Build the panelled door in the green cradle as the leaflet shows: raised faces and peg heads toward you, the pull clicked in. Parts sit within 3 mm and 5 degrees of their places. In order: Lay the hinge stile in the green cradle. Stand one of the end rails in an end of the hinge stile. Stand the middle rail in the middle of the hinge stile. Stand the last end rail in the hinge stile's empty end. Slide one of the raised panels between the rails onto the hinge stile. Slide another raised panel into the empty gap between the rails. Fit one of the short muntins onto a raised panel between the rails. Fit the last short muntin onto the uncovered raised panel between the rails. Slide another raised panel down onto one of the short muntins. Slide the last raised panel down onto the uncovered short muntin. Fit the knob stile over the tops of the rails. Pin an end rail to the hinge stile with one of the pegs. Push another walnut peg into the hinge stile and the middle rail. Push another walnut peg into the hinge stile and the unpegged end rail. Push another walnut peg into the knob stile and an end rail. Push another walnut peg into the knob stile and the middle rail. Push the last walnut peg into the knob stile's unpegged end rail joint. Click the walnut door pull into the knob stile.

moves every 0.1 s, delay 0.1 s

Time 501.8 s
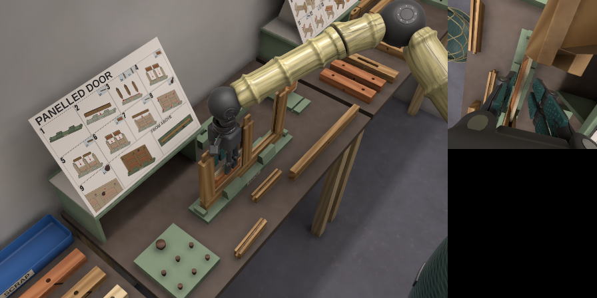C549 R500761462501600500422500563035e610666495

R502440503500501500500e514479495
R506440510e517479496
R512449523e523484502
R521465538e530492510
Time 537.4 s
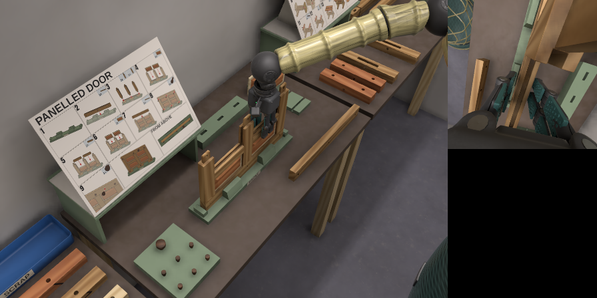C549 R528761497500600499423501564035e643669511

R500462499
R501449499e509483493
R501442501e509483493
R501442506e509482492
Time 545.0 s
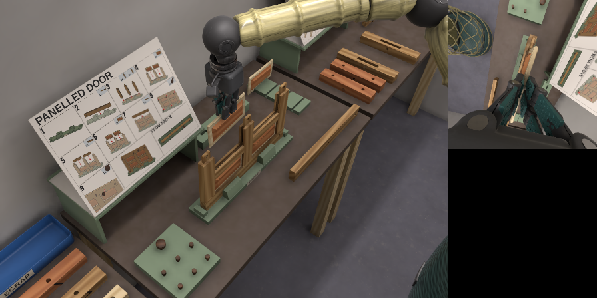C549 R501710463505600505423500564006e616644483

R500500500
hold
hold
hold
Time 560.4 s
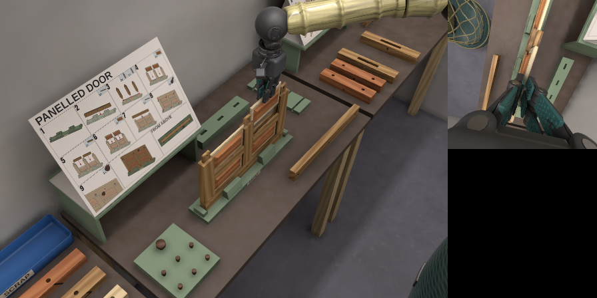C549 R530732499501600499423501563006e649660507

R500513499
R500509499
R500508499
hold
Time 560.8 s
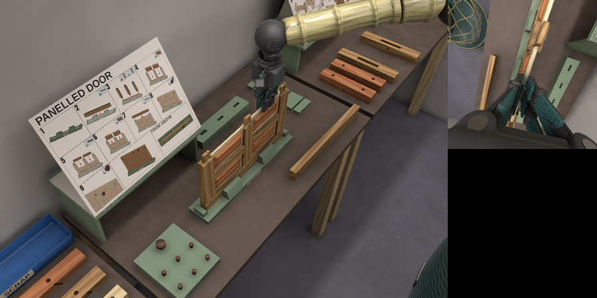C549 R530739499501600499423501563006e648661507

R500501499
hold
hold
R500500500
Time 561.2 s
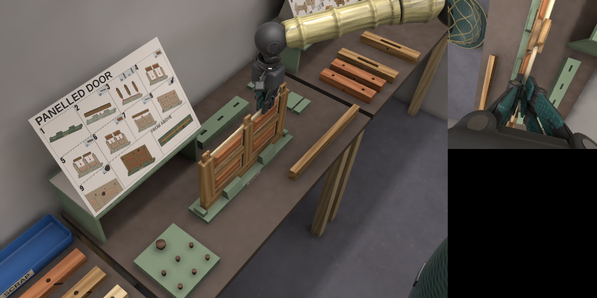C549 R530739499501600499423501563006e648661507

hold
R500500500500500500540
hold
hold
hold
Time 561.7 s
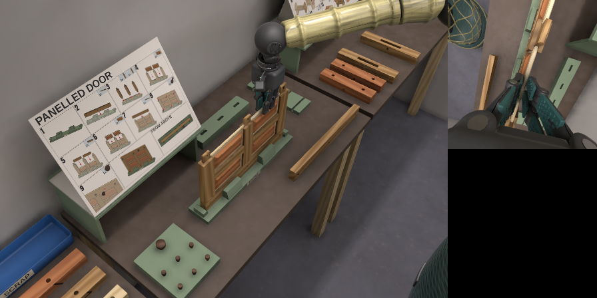C549 R530740499501600499423501563020e648661508

hold
hold
R500492499
R500478499
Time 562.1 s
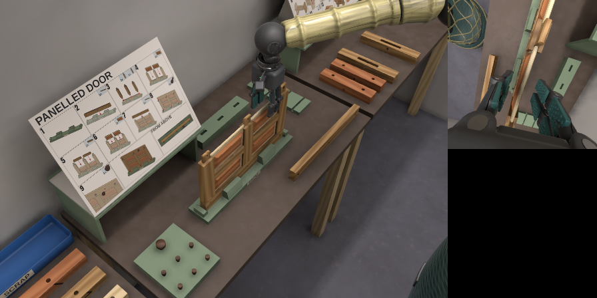C549 R530739499501600499423501563047e649661507

R500462499e504489494
R500449499e504486492
R503444500500505500500e506481490
R509446501500514500500e510478489
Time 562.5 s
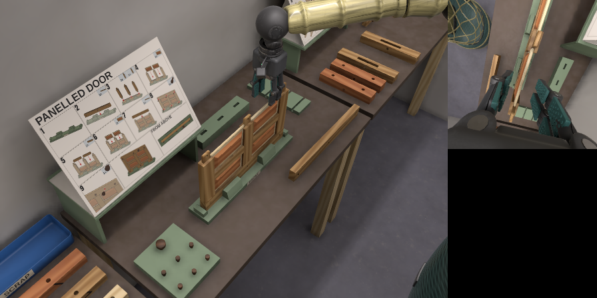C549 R530725499500600499423501563047e650657505

R516464503500526500500e516482491
R523493505500537499500e522488495
R527517507500544499500e525494499
R528528508500546499500e526497500
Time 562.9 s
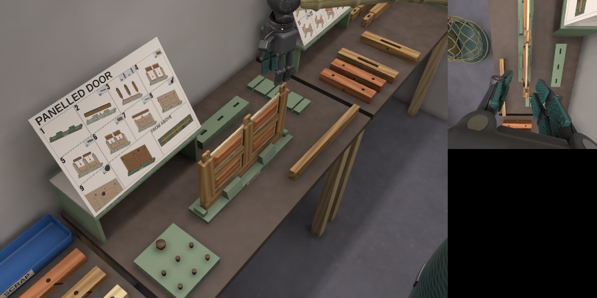C549 R538711500500600499458501591047e660649502

R528532507500546500500e525499501
R528533506500545500500e524498500
R528533507500545499500e522498499
R528533507500546499500e521498499
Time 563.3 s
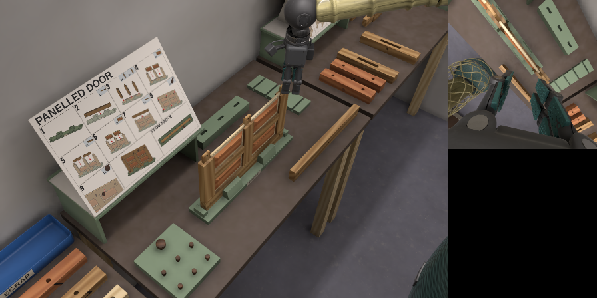C549 R549724503500600499518501598047e668648502

R528533506500546500500e520497498
R528533506500545500500e519496497
R528533506500545499500e516496496
R528533507500546499500e514495495
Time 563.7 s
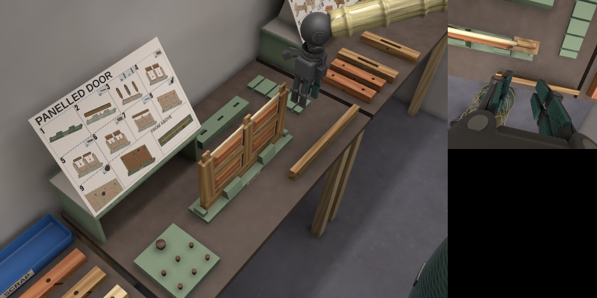C549 R561739507500600499576501564047e677647501

R528533507501546499500e512494494
R528533506501545500500e509493494
R528534506500545500500e506492493
R528535507500546500500e502491493
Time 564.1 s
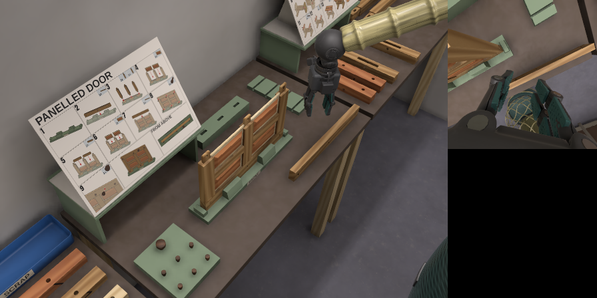C549 R575755510500600500600500492047e683644498

R525539506500542499500e495493495
R521545504500534499500e487498500
R514544503500523500500e484503503
R507533502501511500500e485505505
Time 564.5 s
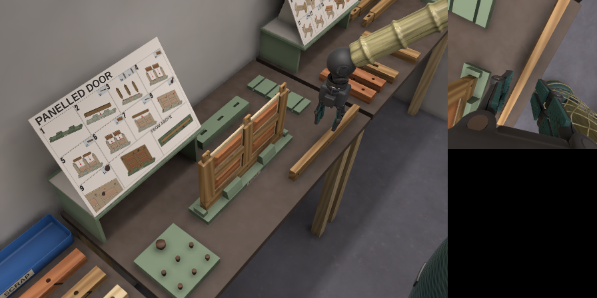C549 R585771513500600500582500443047e681643497

R502519500e490504504
R500508499e495502502
R500502499500500500500e498501501
R500500499
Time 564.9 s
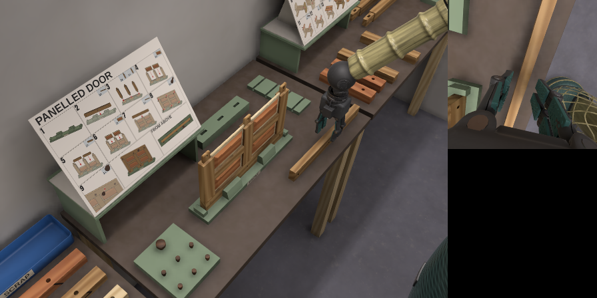C549 R587781513500600500576500435047e676644499

hold
hold
hold
R500511500
R499522500
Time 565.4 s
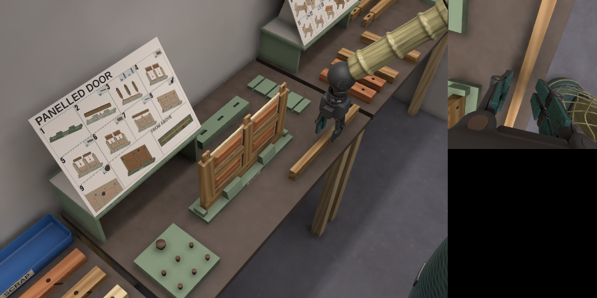C549 R586782513500600500576500435047e675645499

R499522500e488509506
R500514500e494507505
R500507499
R500503499
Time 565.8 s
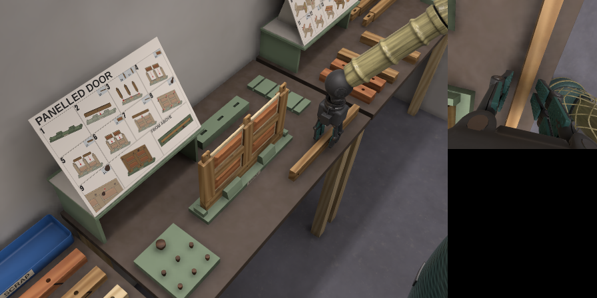C549 R586790514500600500576500435047e671647501

hold
R500500500
hold
hold
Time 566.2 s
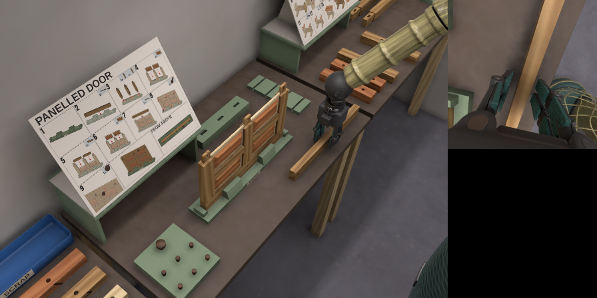C549 R586791513500600500576500435047e671648502

hold
R500500499500500500460
R500500499500500500460
R500500499500500500460
R500499500500500500477
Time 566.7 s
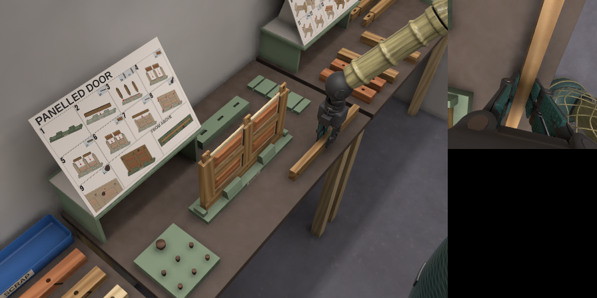C549 R586791513500600500576500435022e671648502

hold
hold
R499492499
R500478499
R500465499e519488491
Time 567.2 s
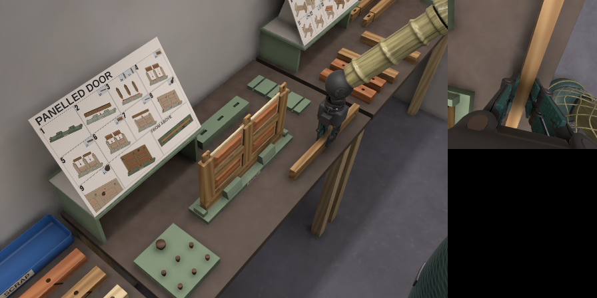C549 R586789513500600500576500435022e671647501

R500457499e523488490
R500456500e522487488
R499456500e521488487
R499455500e519488487
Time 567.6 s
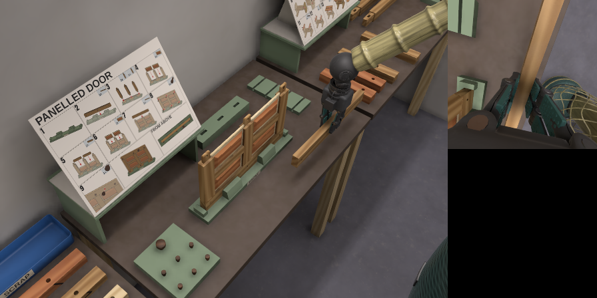C549 R587771514500600500576500435022e680642497

R499455500e518488488
R499455499e516488488
R500456500e515489487
R499455500e513490487
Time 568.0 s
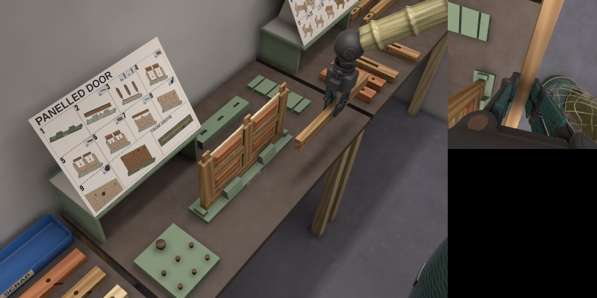C549 R586752513500600500576500435022e689636491

R498455499500498499500e512491488
R494457497500493499500e508493491
R488460495500486500500e503496496
R482466492500479500500e497499501
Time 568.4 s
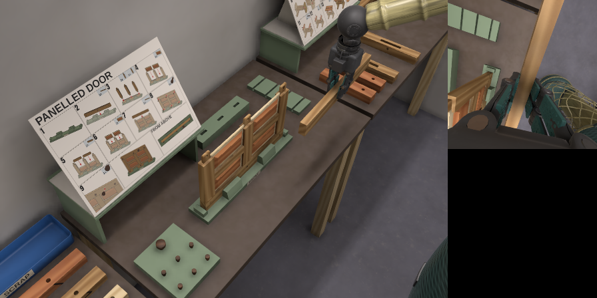C549 R585733513500600500581500441022e694633486

R478473490500473500500e491503506
R475482488500469500500e487506509
R474488488500468500500e484508510
R474493488500468500500e482508510
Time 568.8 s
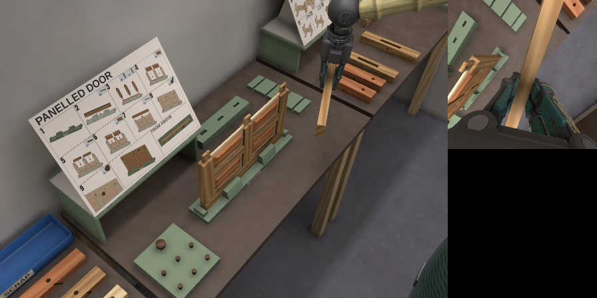C549 R575723508501600500598499480022e691634488

R474495488500468501500e482508510
R475496488499468501500e481508510
R475496488499469500500e480508509
R475496489500469500500e479508508
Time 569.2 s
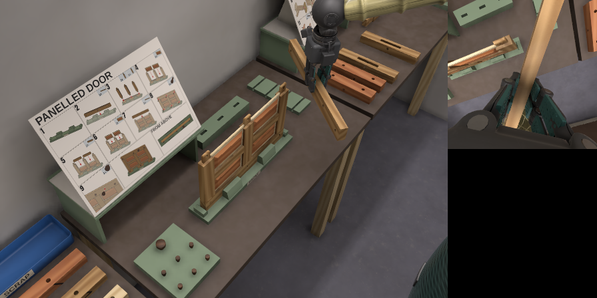C549 R564721503501600500596500529022e682637492

R475496488500468500500e479507508
R475496488500468501500e479507507
R475496488500468501500e478507506
R475497488500468501500e478508505
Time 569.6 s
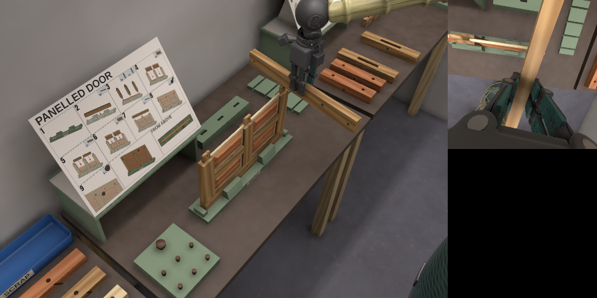C549 R553720498501600500571500571022e673640496

R474496488500469500500e477507505
R475496488500469500500e476507504
R475496488500468501500e477507503
R475497488500468501500e477508503
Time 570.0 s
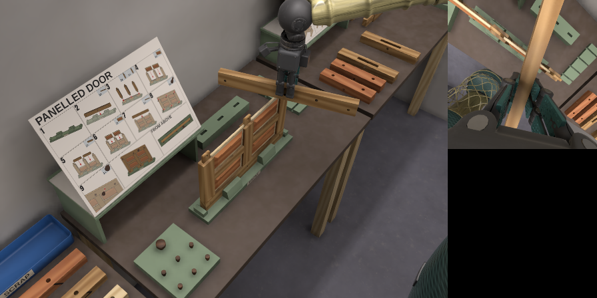C549 R542719493501600500529500596022e662643498

R475496488500468500500e476507503
R475496488500468500500e476507502
R474496488500469501500e476508501
R475497488500469501500e476508500
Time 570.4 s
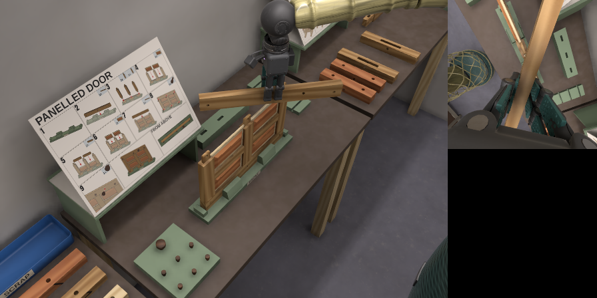C549 R529717488501600500474500596022e649648499

R475496488500468500500e476508500
R475499488500469500500e475509500
R476504489500470501500e477511500
R482511491500476501500e482511501
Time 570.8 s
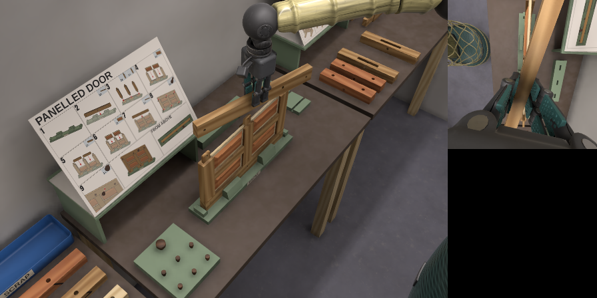C549 R518718483500600500432500573022e638652499

R490516495500487500500e489510503
R496514498500495500500
R498508499500498501500
R500502498
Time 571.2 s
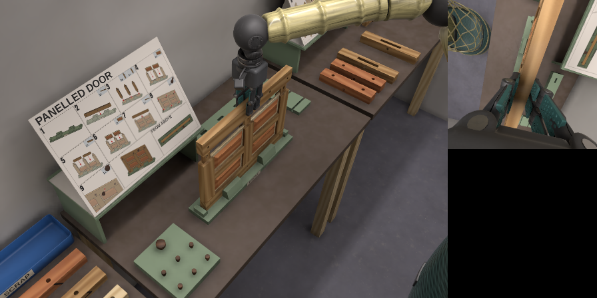C549 R516723482501600500423501564022e634655500

R500500498500500500500
R500499499
hold
hold
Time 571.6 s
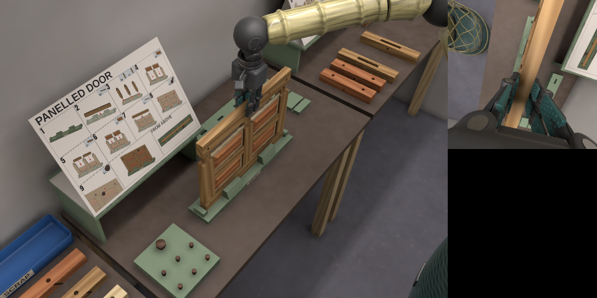C549 R515724481500600500423500564022e634655500

hold
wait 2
R501501500
R501503501
R501505500
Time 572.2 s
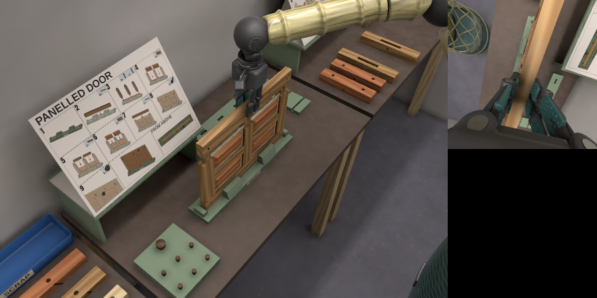C549 R516724481500600500423500564022e635655500

R500505500
R500504499
R500504499
R500504500
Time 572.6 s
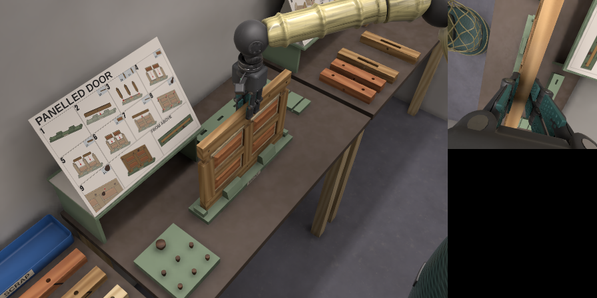C549 R516727481500600500423500564022e634656501

R500504500
R500505500
R500505499
R500504499
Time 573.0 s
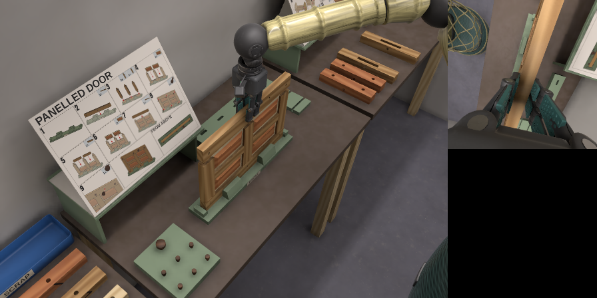C549 R516730482500600500423500564022e634657501

R500504500
R500505500
R500505500
R500505499
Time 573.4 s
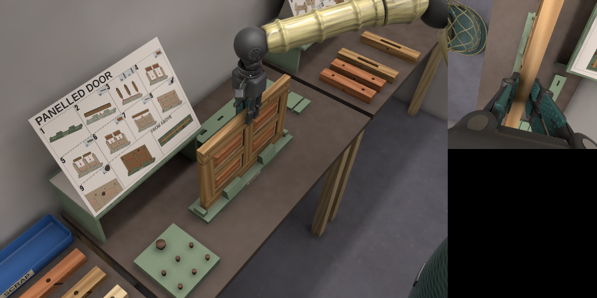C549 R516732482500600500423500564022e634657501

R501504499
R500502499
hold
R500502500
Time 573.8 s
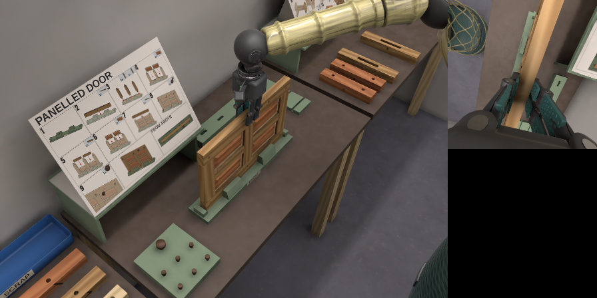C549 R516733481500600500423500564022e634657501

hold
R500499500
hold
hold
hold
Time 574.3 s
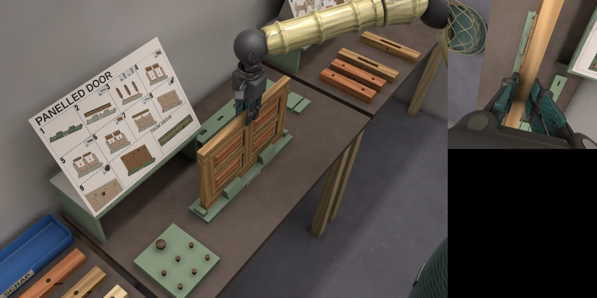C549 R516733482500600500423500564022e634657501

R500500499500500500510
R500500499500500500504
hold
hold
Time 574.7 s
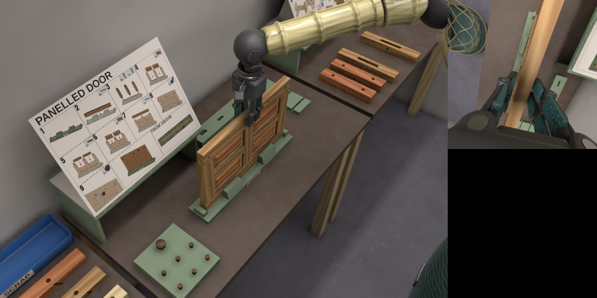C549 R516733481500600500423500564027e634657501

R500499500
R500489500
R500475498
R500466487504496500500e500484489
